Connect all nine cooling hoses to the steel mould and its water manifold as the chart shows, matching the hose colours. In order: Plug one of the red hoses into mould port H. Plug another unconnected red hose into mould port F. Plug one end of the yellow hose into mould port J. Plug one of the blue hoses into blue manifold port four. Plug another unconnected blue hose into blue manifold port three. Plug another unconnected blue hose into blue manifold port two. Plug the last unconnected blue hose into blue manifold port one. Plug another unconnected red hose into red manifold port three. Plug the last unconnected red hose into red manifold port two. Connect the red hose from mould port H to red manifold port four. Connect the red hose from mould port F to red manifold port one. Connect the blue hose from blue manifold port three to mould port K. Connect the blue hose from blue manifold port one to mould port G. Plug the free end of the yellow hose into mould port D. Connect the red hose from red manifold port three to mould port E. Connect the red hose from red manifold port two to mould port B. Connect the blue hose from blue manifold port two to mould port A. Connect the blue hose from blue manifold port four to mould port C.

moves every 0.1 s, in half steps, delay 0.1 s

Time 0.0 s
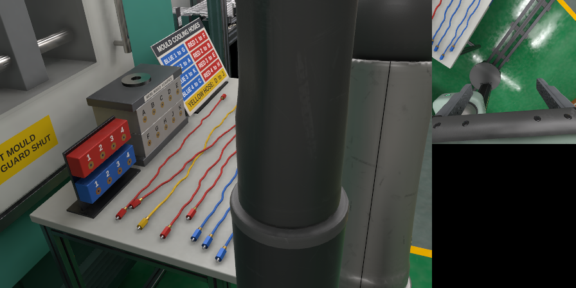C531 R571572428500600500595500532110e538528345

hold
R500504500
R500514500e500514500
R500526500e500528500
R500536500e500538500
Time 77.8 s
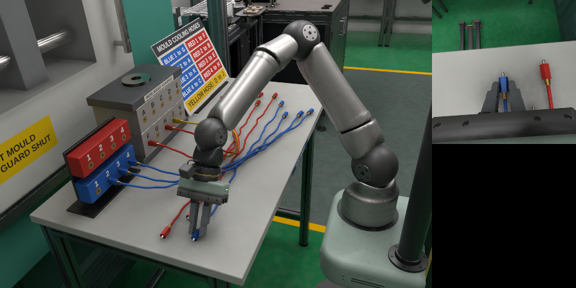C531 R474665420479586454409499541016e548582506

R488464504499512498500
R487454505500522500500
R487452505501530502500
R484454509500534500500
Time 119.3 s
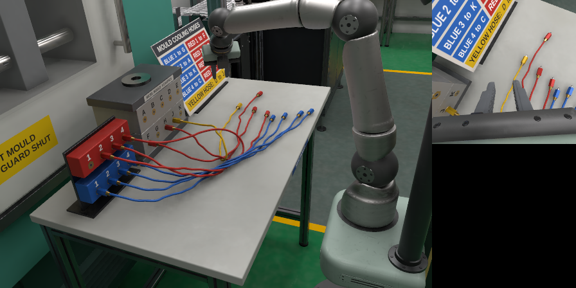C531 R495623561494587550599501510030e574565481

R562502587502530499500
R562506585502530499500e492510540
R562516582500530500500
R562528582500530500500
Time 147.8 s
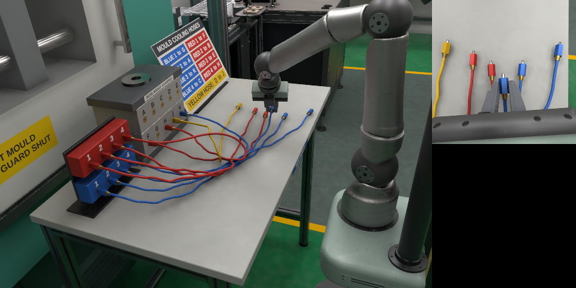C531 R535655552511587549597500478016e589562469

R443434469500462500500
R427458462500464500500
R416478454500464500500
R414490449500462500500
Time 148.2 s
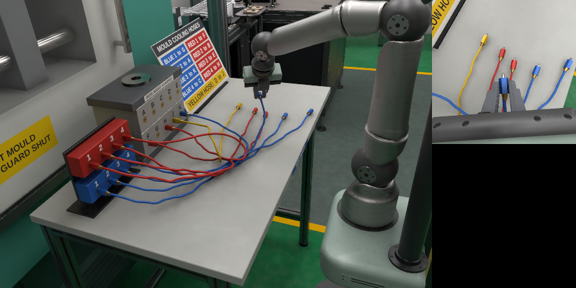C531 R525639547497587550600500506016e594562464

R414496451500462500500
R413498452498462501500
R412498450498462501500
R414498449501462502500
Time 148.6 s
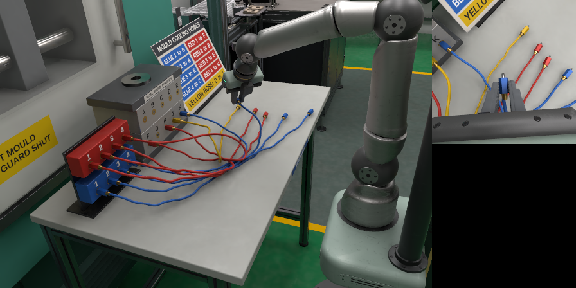C531 R503637535482587546593499537016e591562466

R414498449501462502500
R412500450498462501500
R412502450498462501500
R414504451500464500500
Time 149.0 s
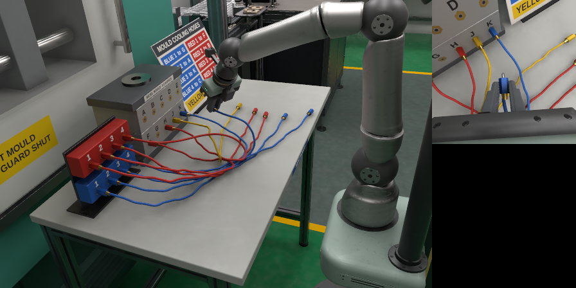C531 R484636523469587539578500563016e584562469

R414510453500464500500
R412520459501462502500
R423536471499464503500
R438554490498466501500
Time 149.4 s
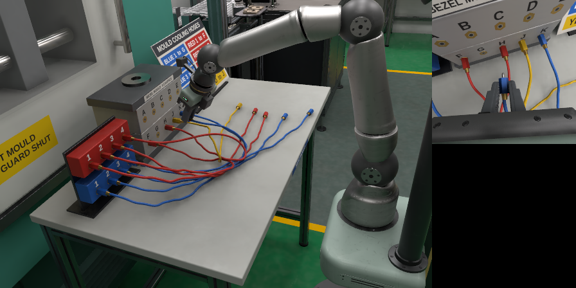C531 R467638514461587530560499580016e573564474

R455558506500474500500
R471552509
R483534507
hold
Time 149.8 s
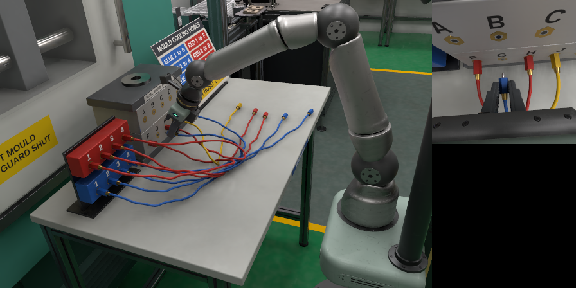C531 R454649512455587521541500591016e562567480

R501502502
hold
hold
hold
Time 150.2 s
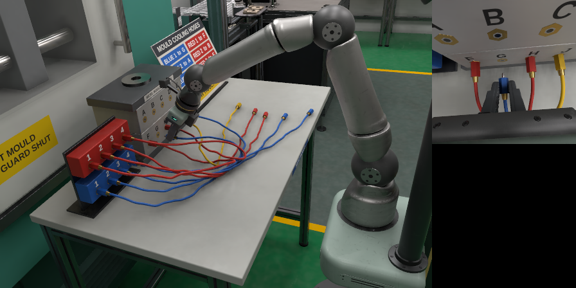C531 R453652513455587521541500591016e561568480

hold
R489500506
R481498510
R478500510
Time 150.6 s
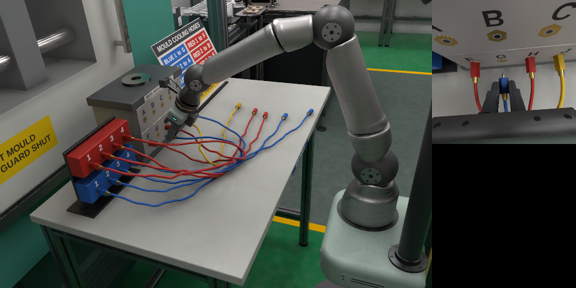C531 R452652514455587521541500591016e560568481

R483498507
R483500507
R486500508
R485500506e491506514
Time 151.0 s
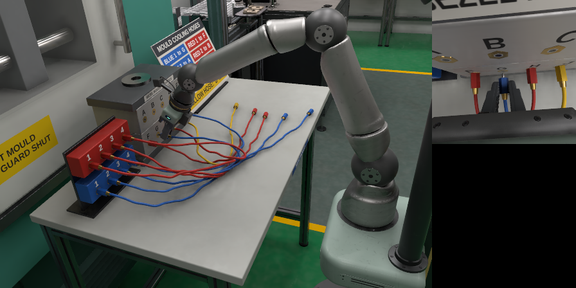C531 R448652515455587521541500591016e557570482

R486498508
R484498509
R481498508
R480500509
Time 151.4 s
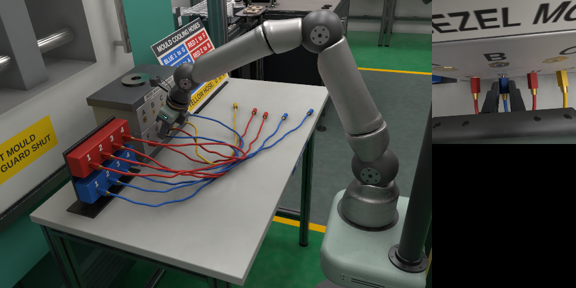C531 R446652516456588520541500591016e555571485

hold
hold
R491498505
R495498503
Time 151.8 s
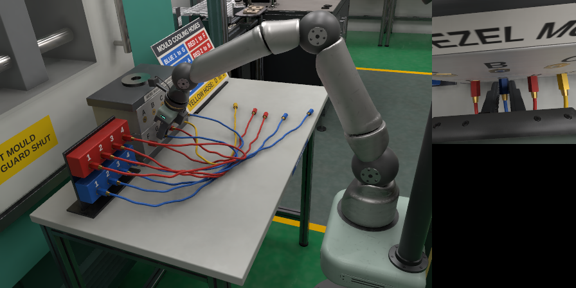C531 R445652517456588520541499591015e554572485

R498498501
R502498499
R504498498
hold
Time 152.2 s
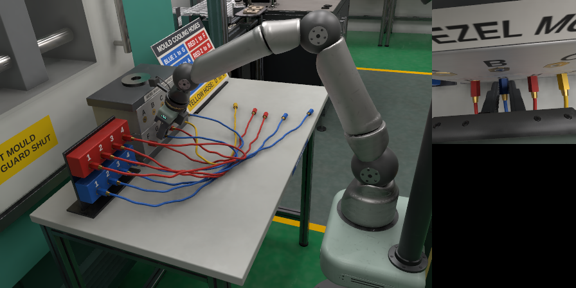C531 R445652517455587521541500591015e555571485

hold
R500500500
hold
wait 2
R500500500500500500515
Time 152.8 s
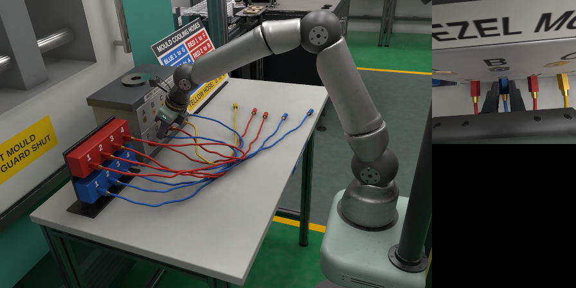C531 R445652517455587521541500591015e555571485

R500500500500500500514
hold
hold
R505492497
R519470492500504500500
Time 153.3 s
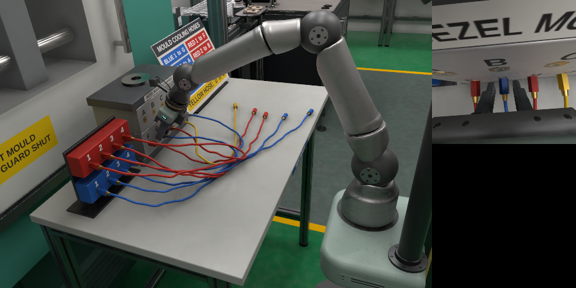C531 R445652517455587521541500591029e555571485

R532448496500510500500
R544436515500522500500
R552440538500532500500
R557456560500534500500
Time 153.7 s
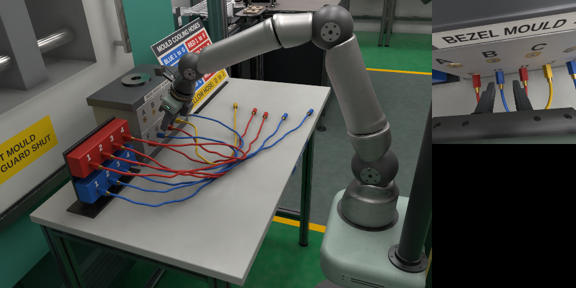C531 R452642517457587525549500587029e562568481

R561476576500536500500
R564490581500536500500
R567496582500536500500
R567500582500536500500
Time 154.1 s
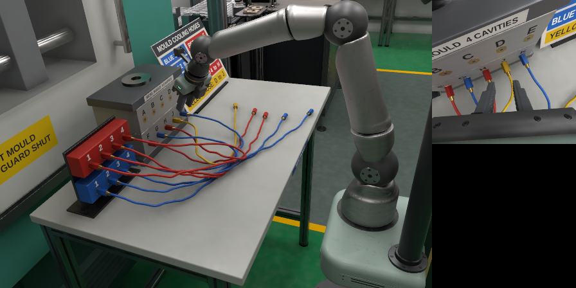C531 R465636532465586535571500571029e568566479

R564500581500536500500
R564502581500536500500
R566504580500536500500
R566508580501536497500
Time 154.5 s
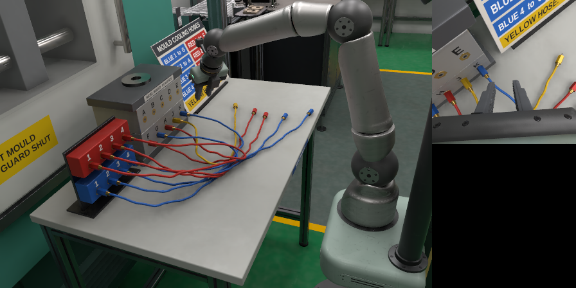C531 R480636551475587544587501548029e570565480

R563516580501536497500
R561526576500536500500
R560536574500534500500
R553550565500534500500
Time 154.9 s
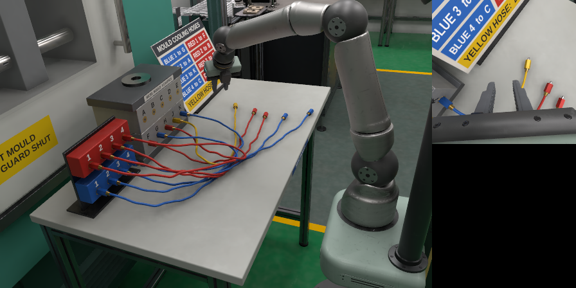C531 R494639568489587548597500522029e569566484

R544552553502530499500
R532542539502522499500
R520528525500516500500
R511512512
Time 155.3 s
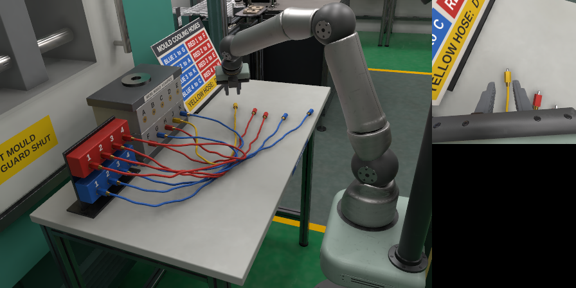C531 R504650580500587550600500501029e564569489

hold
R499500498
hold
R499506503
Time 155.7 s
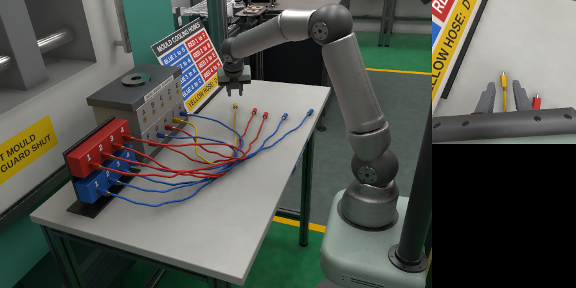C531 R505651582502587550600500497029e563570490

R499522512
R500538516500502500500
R500546513
R499546507500502500500
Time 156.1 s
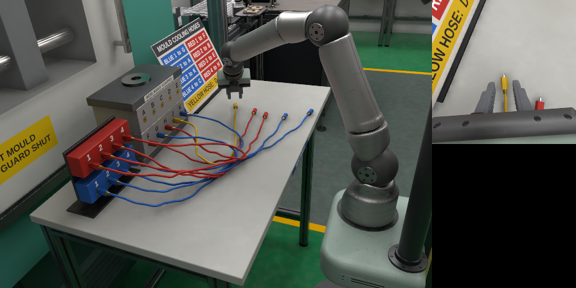C531 R505655583502587550600500497029e561571492

R499540503
R500528500
R500514500
R500506500
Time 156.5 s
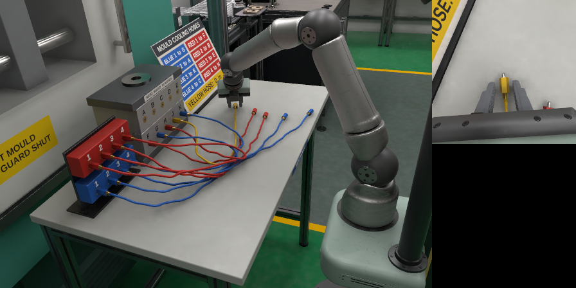C531 R505664585502587550600500496029e557573495

hold
R500500500500500500471
hold
hold
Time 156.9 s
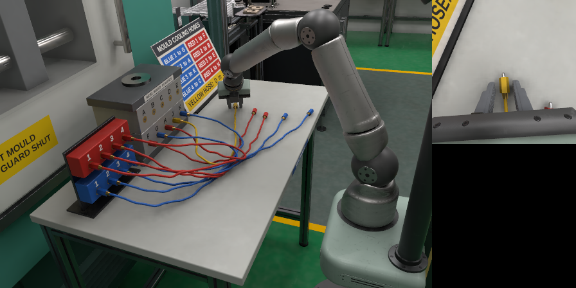C531 R505665585502587550600500496026e557573495

hold
R500498500
R498480496500496500500
R494456492500492500500
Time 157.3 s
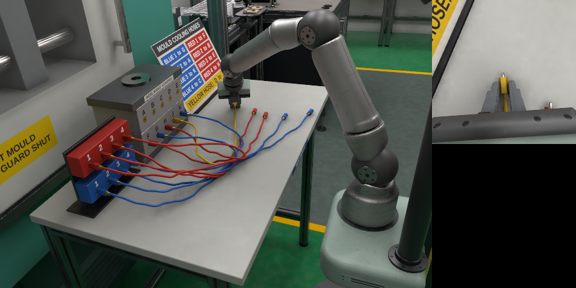C531 R505665585502587550600500496016e557573495

R490434490500480500500
R486422487500470500500
R483418477500464500500
R479422468500462500500
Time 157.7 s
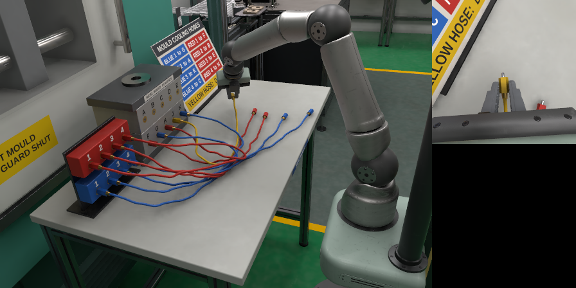C531 R503652582495587550599500510016e564569491

R472432456500462500500
R465444444500462500500
R461460432500462500500
R460472426498462501500
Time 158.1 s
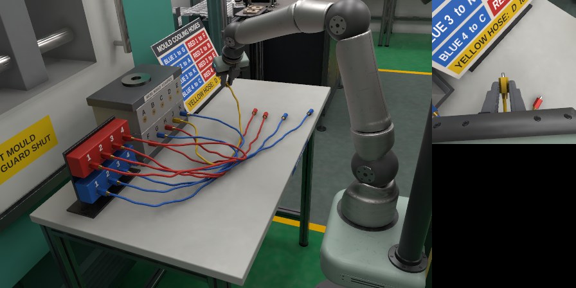C531 R498638575483586547594500535016e572566485

R459480424498462501500
R459482424500462500500
R455484424500462500500
R452486424500464500500
